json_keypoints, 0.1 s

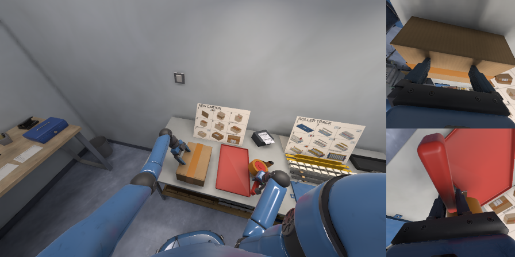R 355 -451 97, 34 -5 -94, 74 63 24, 26. L 580 -45 122, -24 -48 -85, 89 -45 0, 93. Base. Camera 106 -14 882, 69 -12 -72, -17 -99 0
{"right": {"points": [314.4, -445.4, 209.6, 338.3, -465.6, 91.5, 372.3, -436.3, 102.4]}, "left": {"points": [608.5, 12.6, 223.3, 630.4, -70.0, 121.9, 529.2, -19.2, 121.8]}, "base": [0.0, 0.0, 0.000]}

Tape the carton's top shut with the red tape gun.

{"right": {"points": [308.1, -497.9, 189.1, 343.1, -520.3, 76.1, 356.4, -505.7, 79.0]}, "left": {"points": [607.5, 12.1, 213.4, 629.8, -69.9, 111.5, 528.2, -19.1, 111.6]}, "base": [0.0, 0.1, 0.000]}
